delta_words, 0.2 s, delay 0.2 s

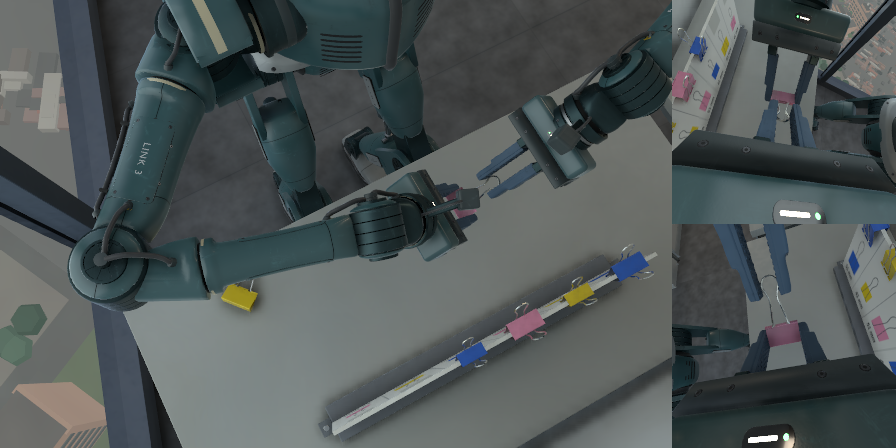R 182 817 231, 62 71 34, 47 1 -88, 40. L 220 768 251, -62 71 -33, -47 0 88, 19. Base. Camera 1003, 1 97 24, 100 -1 0

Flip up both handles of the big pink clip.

R right 0 close 39 L left 28 up 11 near 14 tipaway 0 close 2 B500500500
